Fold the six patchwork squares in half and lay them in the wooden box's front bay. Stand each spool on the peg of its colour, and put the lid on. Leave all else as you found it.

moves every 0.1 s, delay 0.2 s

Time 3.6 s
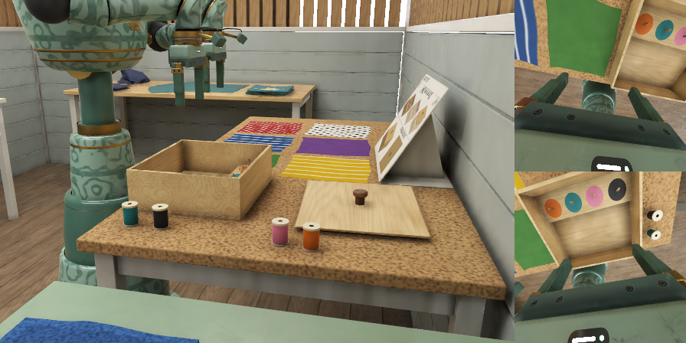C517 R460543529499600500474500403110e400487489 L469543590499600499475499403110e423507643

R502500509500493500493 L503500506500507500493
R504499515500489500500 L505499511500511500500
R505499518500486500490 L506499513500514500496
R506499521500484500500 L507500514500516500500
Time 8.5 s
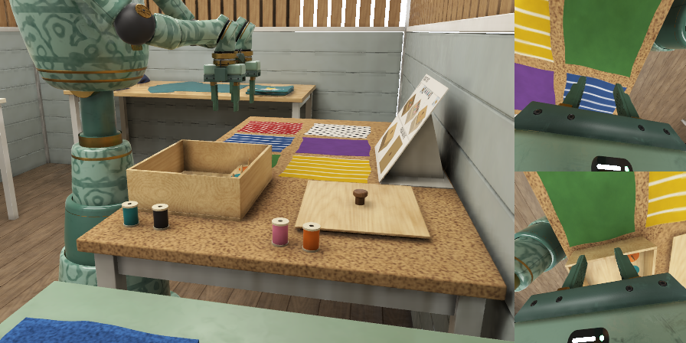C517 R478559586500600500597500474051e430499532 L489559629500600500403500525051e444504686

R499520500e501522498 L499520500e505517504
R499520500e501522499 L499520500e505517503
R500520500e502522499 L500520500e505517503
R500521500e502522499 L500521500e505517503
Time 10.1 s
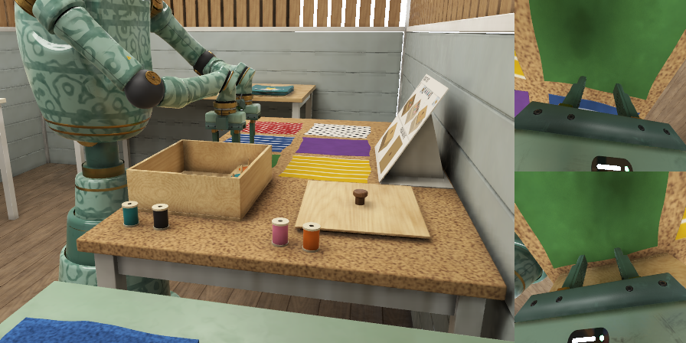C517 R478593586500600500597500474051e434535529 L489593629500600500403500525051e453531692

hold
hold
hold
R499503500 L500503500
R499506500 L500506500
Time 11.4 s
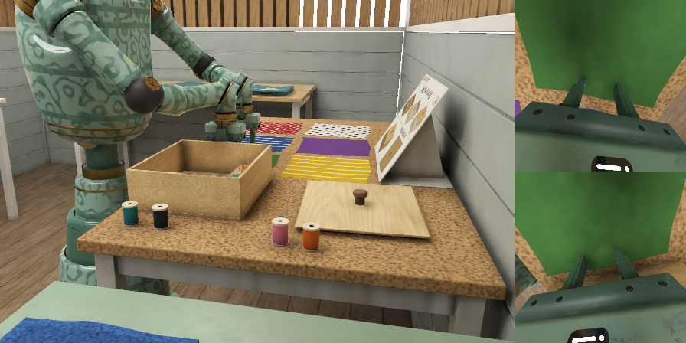C517 R478601586500600500597500475051e432539530 L489601629500600500403500526051e453534691

hold
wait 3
R500501500 L499500500
R500502500 L499502500
R499503500 L500503500
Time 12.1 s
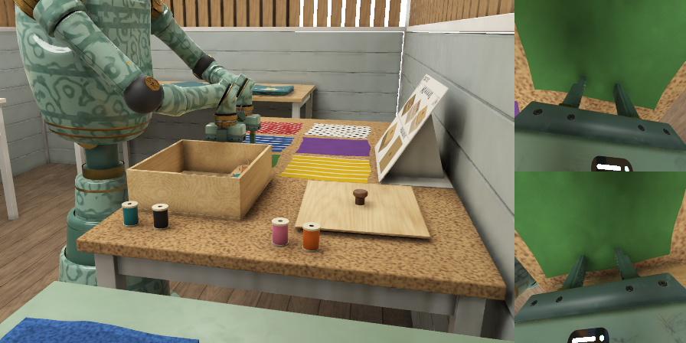C517 R478601586500600500597500475051e432539530 L489602629500600500403500526051e453534691

R499503500 L500503500
R500503499 L500502500
R500502500 L500502500
R500502500 L500502500
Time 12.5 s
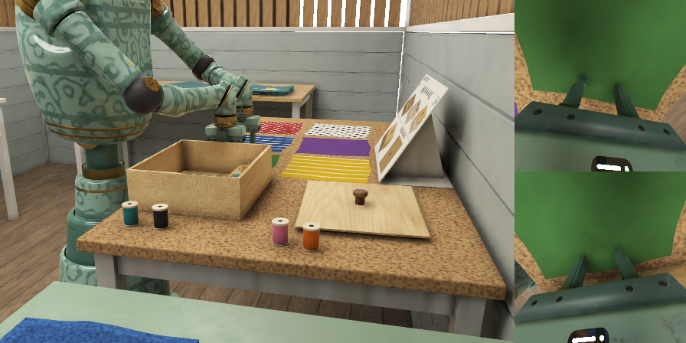C517 R478603586500600500597500475051e432539531 L489603629500600500403500526051e452535691

R500503500500500500497 L500503500
R500503500500500500490 L500503500501499500497
L500502500500499500509
R501502499500500500509
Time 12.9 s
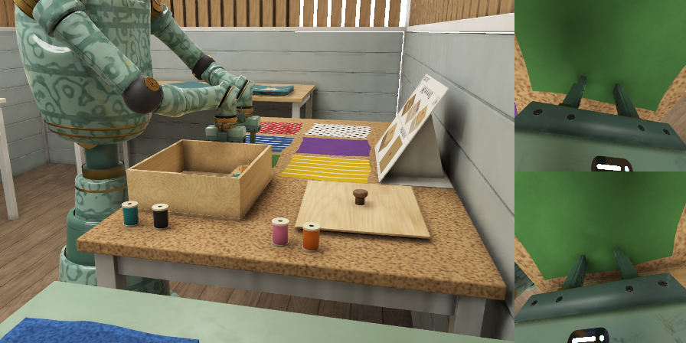C517 R478603586500600500597500475050e432539531 L489603629500600500403500526051e452535690

R501502499500500499503 L500502500500500499495
hold
L500503500
R501503499 L501502500500500500500
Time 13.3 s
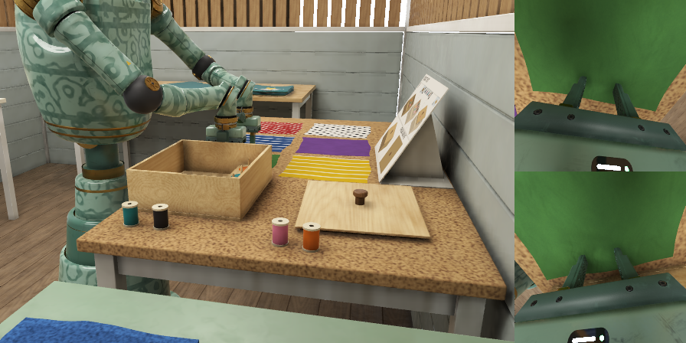C517 R478603586499600501597501475049e432539531 L489603629500600500403500525047e452535690

R501503499500500500494 L501502500500500500494
hold
R501502499499500499494 L500502500500500499494
hold
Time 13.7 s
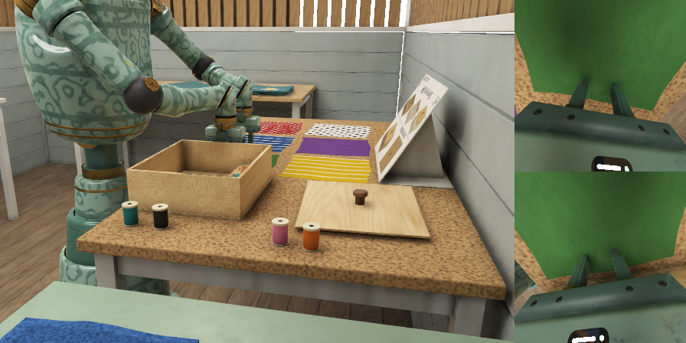C517 R477603586499600501597501475039e432539531 L489603629500600500403500526039e453535690

R501502499500500499494 L501502500500500500494
L501503500
R502502498500500500493 L501502500500500500493
hold
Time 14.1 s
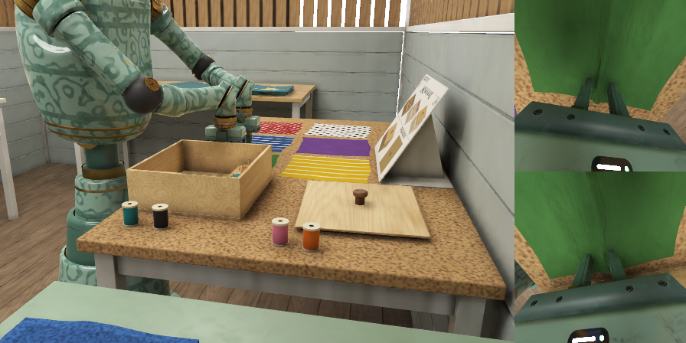C517 R477603586499600500597501476028e432539531 L489603629500600500403500526029e452535690

R501503499499500499494 L501502500500499499494
hold
R500502499500500500494 L501503501500500500494
hold
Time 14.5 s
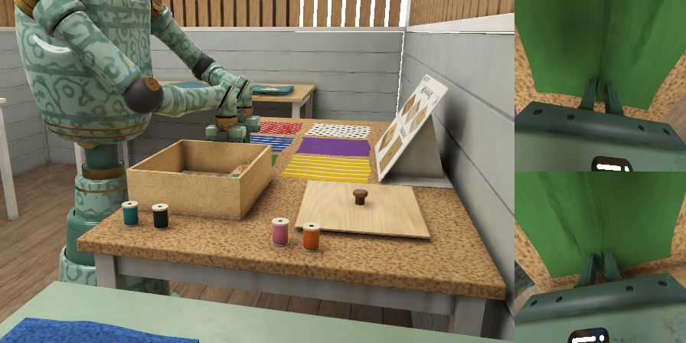C517 R477603586499600500597501476017e432539531 L489603629500600500403500526017e452535690

R502503498500501500497 L501502500500500500496
hold
R501503498500500499495
R501502498 L500503501501500500495
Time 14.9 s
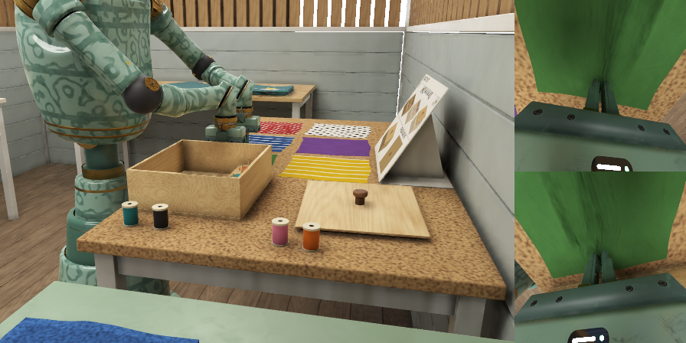C517 R477603586499600501597501475007e432539531 L489603629500600500403500526006e453535690

hold
L500502501
R500503499499500500500
hold
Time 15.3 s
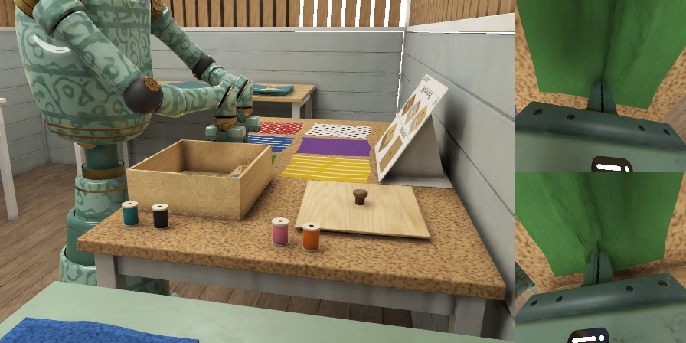C517 R477603586500600501597501475002e432539531 L489603629500600500403500526002e453535690

hold
L500503501
R500502498
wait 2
R500497498 L500497501
R500491498 L500491501
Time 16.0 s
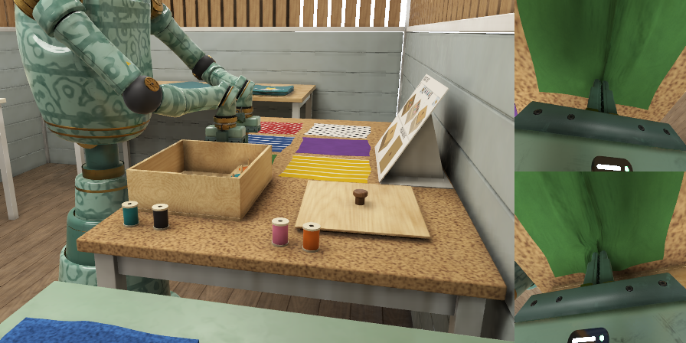C517 R477603586500600501597500475002e432539531 L489603629500600500403500526002e453535690

R500481499 L500482501
R500475499 L499475501
R500472499 L499472501500500500500
R500473499 L500472501
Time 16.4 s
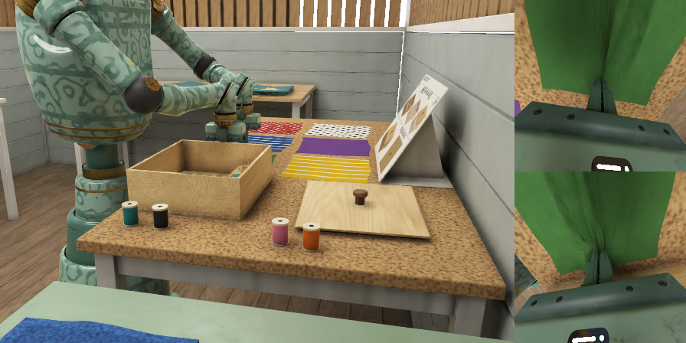C517 R478599586500600501597500475002e432538530 L489599629500600500403500526002e453533691

R500472499 L500472501
R499472499 L500471501
R499471499 L500471501
R499472500 L500471501
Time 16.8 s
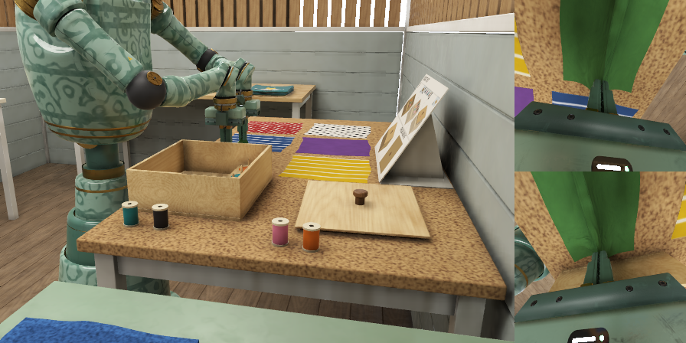C517 R478588586500600501597500475002e435535527 L489588629500600500403500526002e456529694

R500472500499501500500 L500472501500499500500
R500473500 L500472500
R499473499 L500472501
R499472499 L500472501
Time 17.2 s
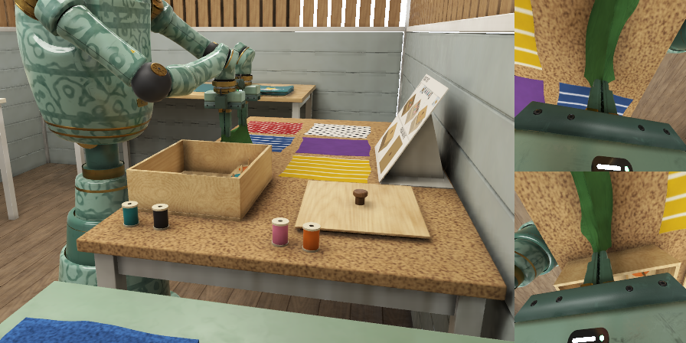C517 R478576586500600500597500475002e439530525 L489576629500600500403500525002e460523696

R500472499 L499472500
R500472499 L499472501
R499473500e510481498 L500472501
R499473500e509481499 L500472501
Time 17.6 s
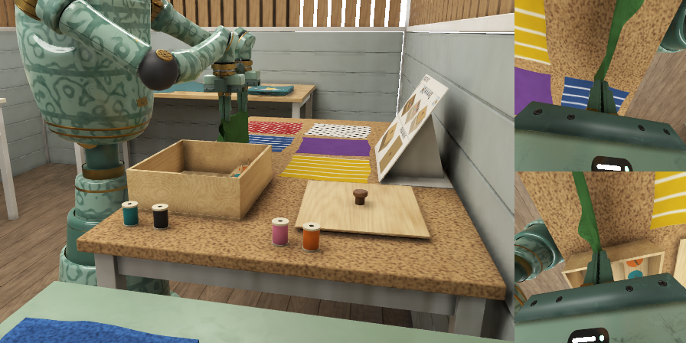C517 R478564586500600500597500475002e444523523 L489564629500600500403501525002e463517697

R500476499e509481499 L500475501
R500479499e508482498 L499479500
R500485499e506487499 L500485500
R500490499 L500489501
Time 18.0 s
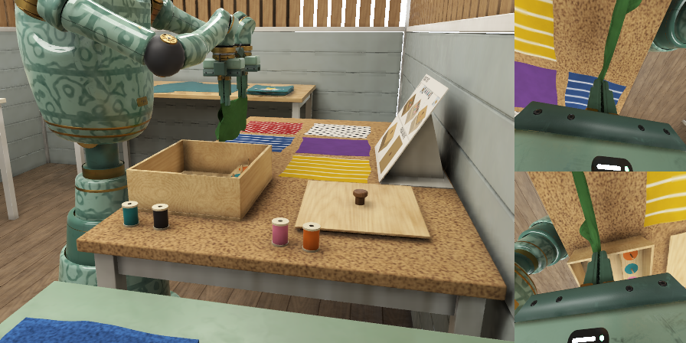C517 R478553586500600500597500475002e448515522 L489553629500600500403500525002e466510697

R499495500
hold
hold
hold
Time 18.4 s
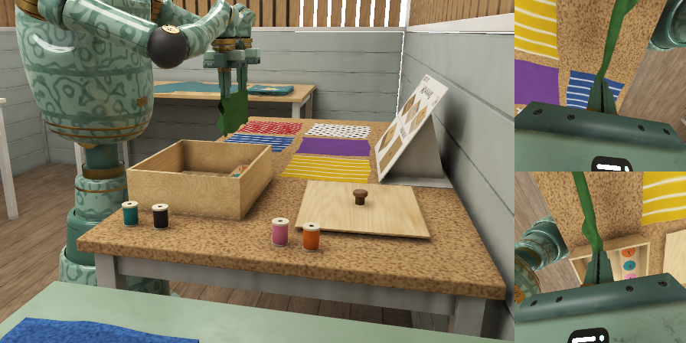C517 R478548586500600500597500475002e450511522 L489549629500600500403500525002e468507697

hold
hold
hold
hold
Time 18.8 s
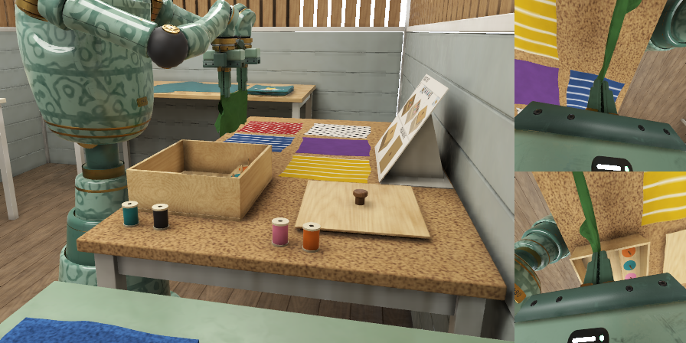C517 R478548586500600500597500475002e450511522 L489549629500600500403500525002e468507697

hold
hold
hold
hold
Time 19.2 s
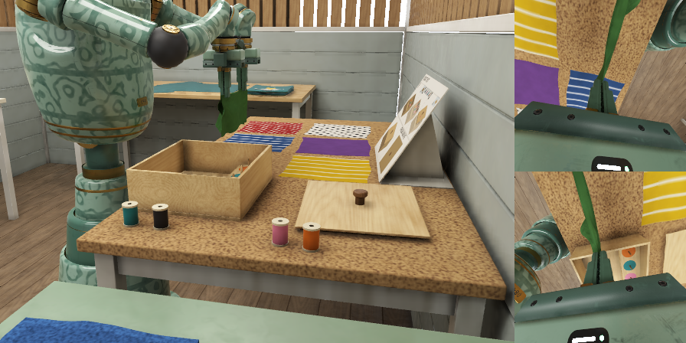C517 R478548586500600500597500475002e450511522 L489549629500600500403500525002e468507697

hold
hold
hold
hold
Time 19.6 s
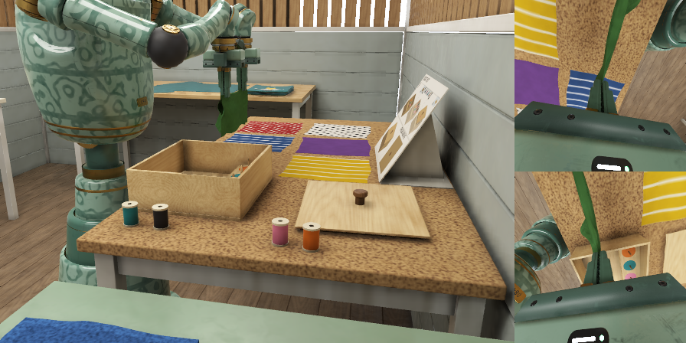C517 R478548586500600500597500475002e450511522 L489549629500600500403500525002e468507697

hold
R498497497 L498495497
R496493493 L496491493
R493490486 L493489487
R489491481499500501500 L490490481e512498485
R487494477 L488493477
R486498475 L486498475
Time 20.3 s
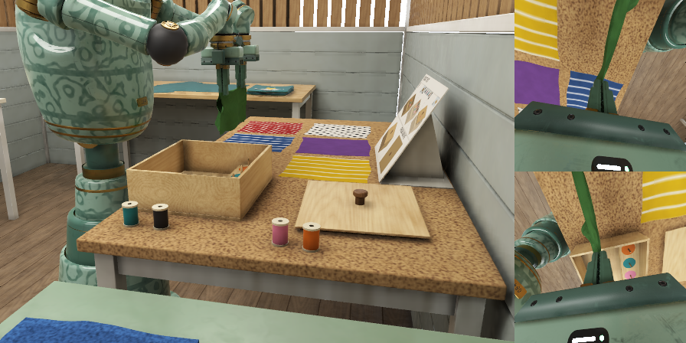C517 R476546583501600500597500475002e450509518 L487546626500600500403500525002e470505695

R486500475e491502475 L486500475
R486500475 L486500475
R486500475 L486499475
R486500474 L486499474
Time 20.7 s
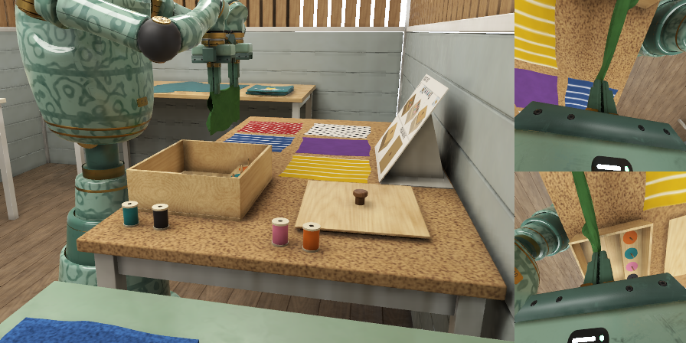C517 R471544574500600500597500475002e447507508 L482544617500600500403500525002e475505687

R486499474 L486500474
R487499475e486501476 L486500475e509503474
R487500475 L486500475
R486500475 L486500475
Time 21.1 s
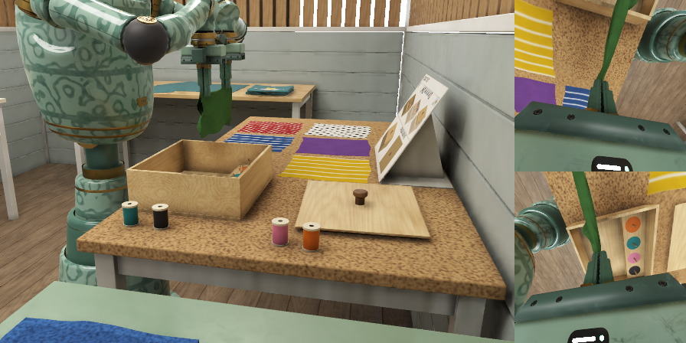C517 R465544563500600500597500475002e442507497 L476544606500600501403500525002e480504677

R486499475 L486500474
R486500475 L486500474
R487500475 L487500475
R487500476e480502480 L487500476e503501473
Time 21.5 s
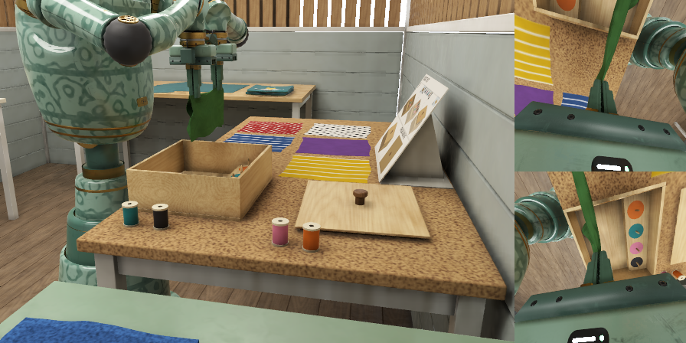C517 R459544553500600500597500475002e435507488 L470544596500600501403500525002e483504666

R487499476e479503480 L486499476e502502472
R486500475 L486500475
R486500475 L486500474
R486500475 L486499475
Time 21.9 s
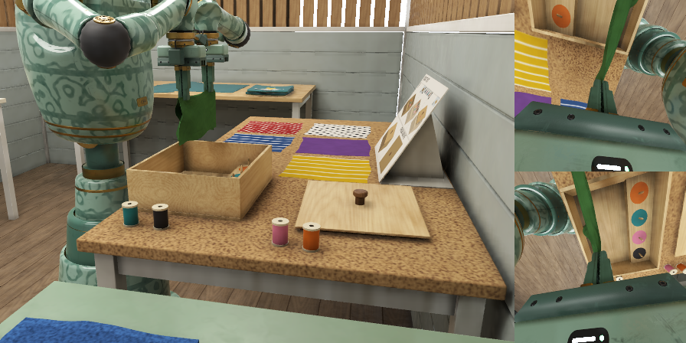C517 R454544543500600500597500475002e427508479 L465544586500600501403500525002e484504654

R487499475 L486499475
R487499475 L487500475e496502472
R486500475 L487500475
R486501475 L486500475
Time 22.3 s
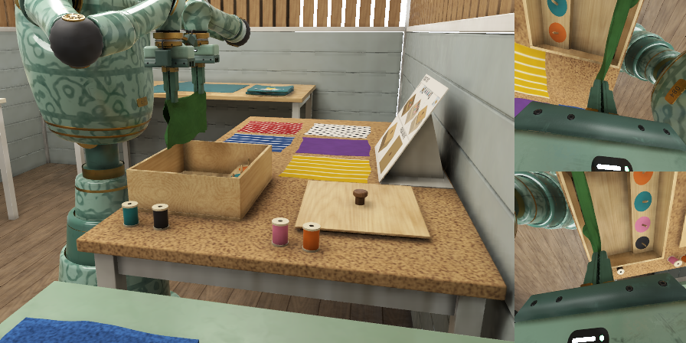C517 R448544533500600500597500475002e416507471 L459544575500600501403500525002e484503642

R487504477e469502487 L487504477
R489509479 L488509480
R492517486 L492517486
R495523493 L495524493
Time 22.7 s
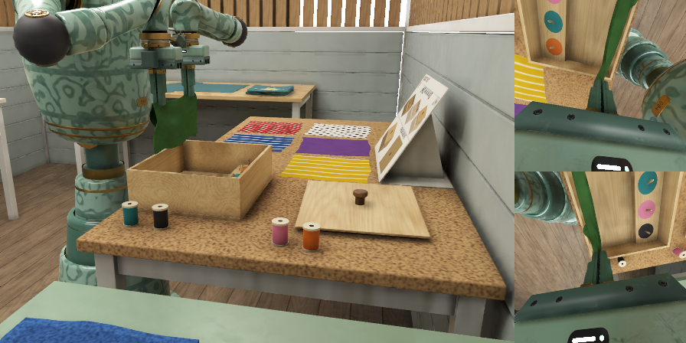C517 R442545522500600500597500475002e403506464 L453545565500600501403500525002e482503631

R498526498 L498528498e490528502
R499527500 L499528500e489529505
R499527500 L499528501
R499527500 L499527501
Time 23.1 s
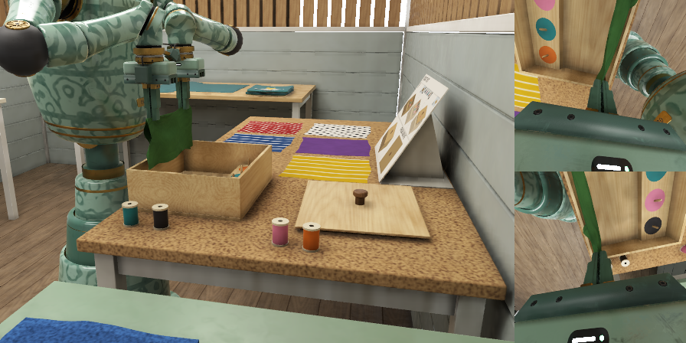C517 R440554518500600499597500475002e395511464 L451554561500600501403500525002e478511627

R499524500 L500525501
R499520500 L500521501
R500514500 L499515501
R500509500 L499509501
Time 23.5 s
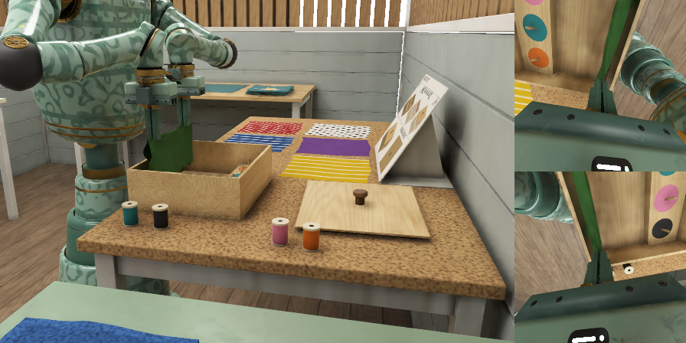C517 R439565518499600499597500475002e391517466 L451565561500600501403500525002e474520629

R499505501e497506502 L500504500
hold
L500500500
R500499500
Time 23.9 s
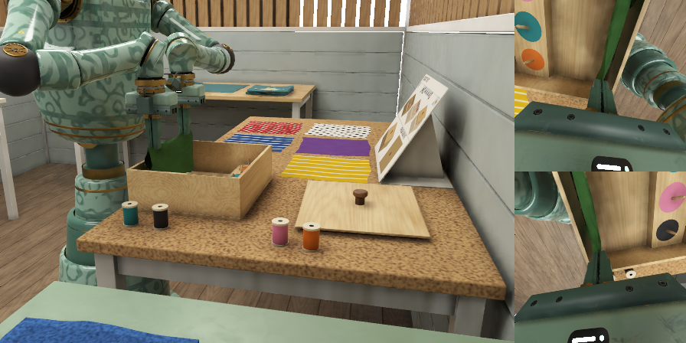C517 R439570518500600499597500475002e390520467 L451570561500600500403500525002e472524630

hold
hold
R500499500
R501499500
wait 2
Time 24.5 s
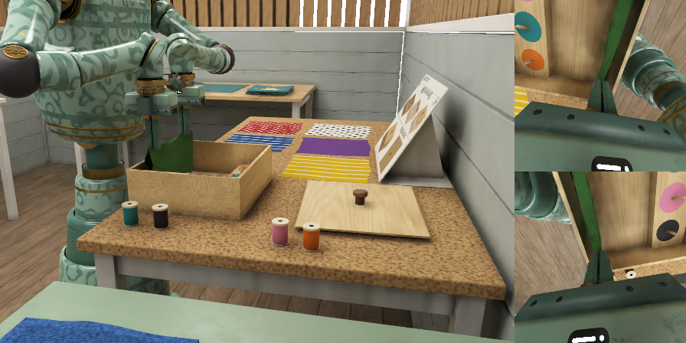C517 R439570518500600499597500475002e390520467 L451570561500600500403500525002e472524630

hold
hold
hold
hold
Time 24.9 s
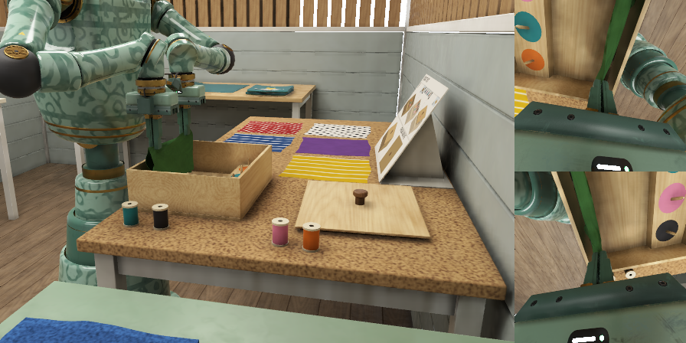C517 R440569518500600499597500475002e390520467 L451570561500600500403500525002e472524630

R501501499 L501501500
R504503499501500500500 L504503500
R507506499 L507506499
R509508498 L510507499e495508502
R510509498 L510508499
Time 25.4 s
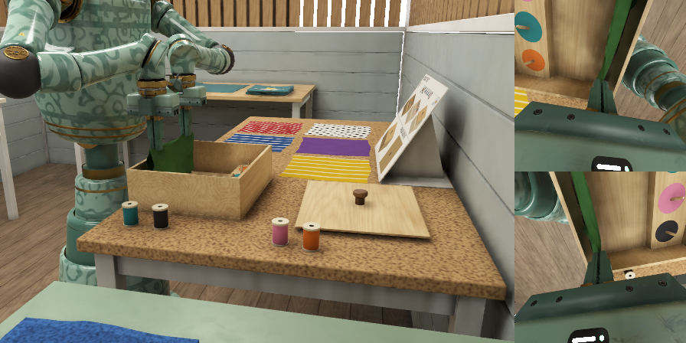C517 R441570518500600500597500475002e390521468 L452571561500600500403500525002e472524630

R511509498 L510509499
R511509497 L511509498500500500500
R511509497 L511508498
R510509498 L510509498
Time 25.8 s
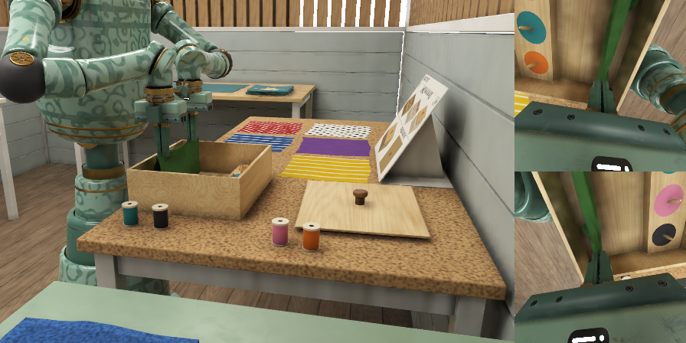C517 R445574517499600500597501475002e391523469 L456575560500600500403500525002e470527631

R509509498 L510509498
R510509497 L510509498
R510509497 L510509498
R510509498 L510509498
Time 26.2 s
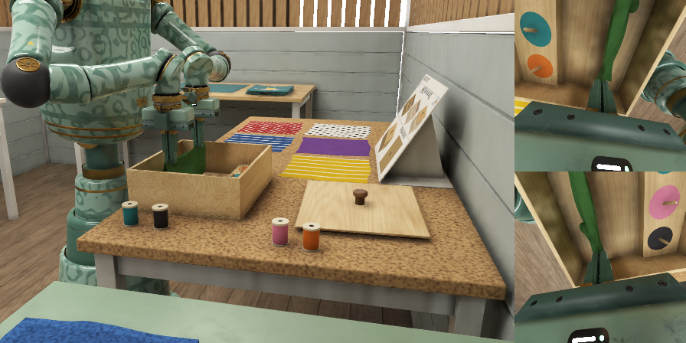C517 R449578516500600500597500475002e393526471 L461578559500600500403499525002e469529631

R510509498 L510509498
R510509497 L510509498
R510509497 L510510498
R509510498 L510510499
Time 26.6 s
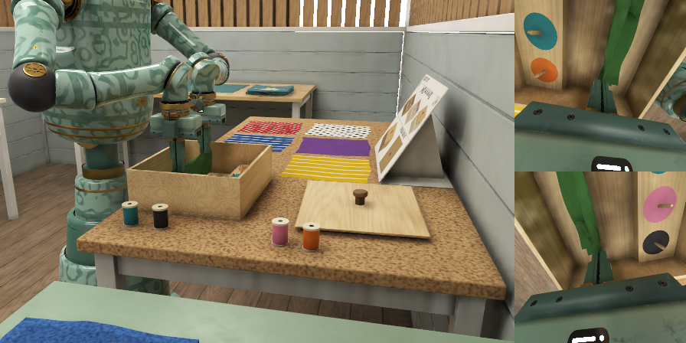C517 R454582515500600500597501475002e395528473 L465583558500600500403499525002e468530631

R509510498 L510510499
R509510498e502508508 L509510498
R509510498e503508508 L509510498
R509510498 L509510498
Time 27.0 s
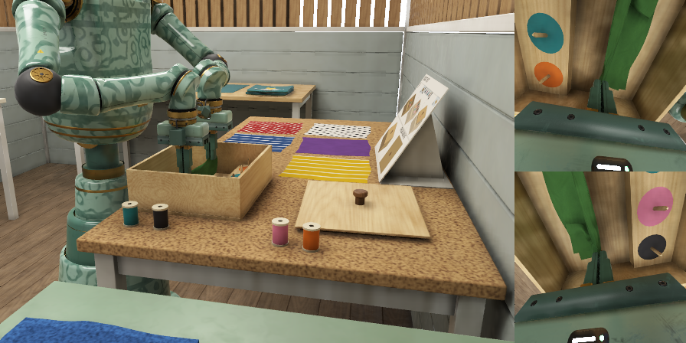C517 R458587514500600500597500475002e396530476 L469587557500600500403500525002e466531630

R510510498 L509510498
R509510497 L509510499
R509510498 L509511499
R508511498 L508511499
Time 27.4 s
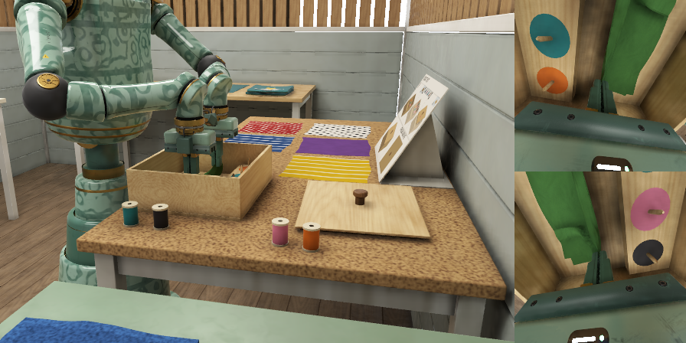C517 R462591513499600500597501475002e398533479 L473591556500600500403500525002e465532628

R508511498 L507511499
R506510498 L506510498
R505508498 L505509499
R504506499 L504506500
